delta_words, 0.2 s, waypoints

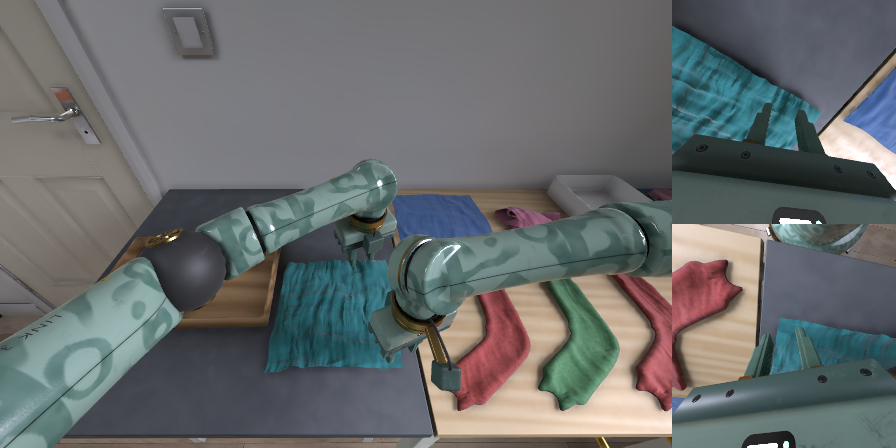R 106 450 193, 0 100 2, -92 1 -39, 33. L 55 453 394, -1 99 12, 93 -4 37, 33. Base. Head 0 42. Camera 499, 0 67 74, 100 0 0

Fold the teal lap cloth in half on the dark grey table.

R left 2 down 6 away 3 cw 8 tipleft 1 L right 19 down 6 away 4 tipaway 1 cw 8 tipleft 1 B500500500
